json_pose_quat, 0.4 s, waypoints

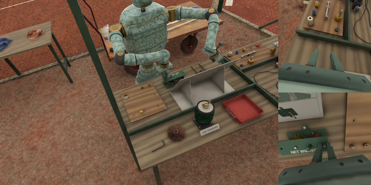R 457 -39 70, 1 0 -100, 6 -100 0, 16. L 526 417 75, 4 63 -77, 100 -7 -1, 37. Base. Camera 1354 -483 1025, -66 16 -73, 39 91 -15
{"right": {"position": [0.457, -0.039, 0.070], "rotation": [0.002, -1.000, -0.030, -0.004], "gripper": 0.016}, "left": {"position": [0.526, 0.417, 0.075], "rotation": [0.231, -0.690, -0.640, -0.245], "gripper": 0.037}, "base": [0.000, 0.000, 0.000]}

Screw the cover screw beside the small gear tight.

{"right": {"position": [0.457, -0.039, 0.071], "rotation": [0.000, -0.885, -0.466, -0.003]}}
